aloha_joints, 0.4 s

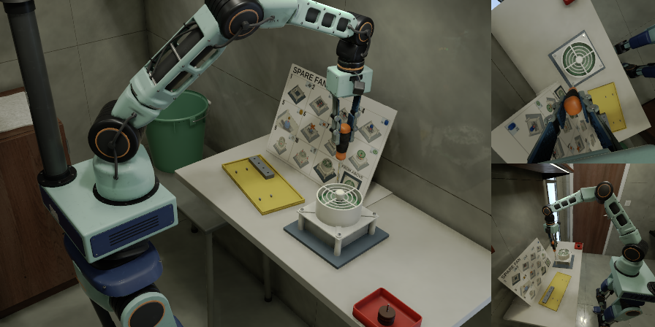R joints 39 40 37 81 -25 68 -73, 570 -155 255, -1 0 -100, -96 28 1, 29. Torso joints 445. Base. Camera -381 -992 955, 51 67 -54, 80 -61 0
[0.686, 0.692, 0.644, 1.410, -0.431, 1.188, -1.280, 0.21, 0.445, 0.000, 0.000, 0.000]

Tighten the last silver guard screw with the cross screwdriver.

[0.555, 0.650, 0.422, 1.404, -0.269, 1.158, -0.435, 0.01, 0.444, 0.000, 0.000, 0.000]
